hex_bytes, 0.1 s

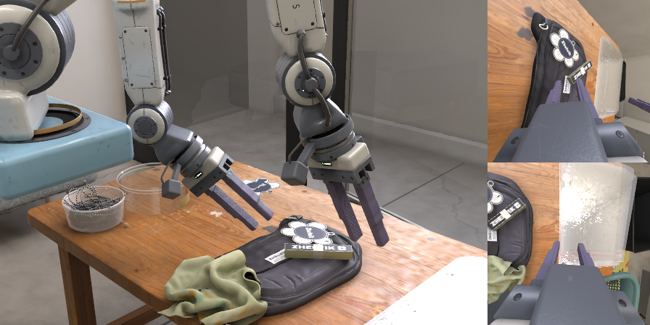R 161 416 785, 37 93 4, 63 -22 -75, 36. L 14 481 971, 71 71 -5, 64 -67 -38, 29. Camera 1018, -1 36 93, 100 2 0

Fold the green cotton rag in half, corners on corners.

8008008008008008008CA7D77E67DC8457CE8F899D
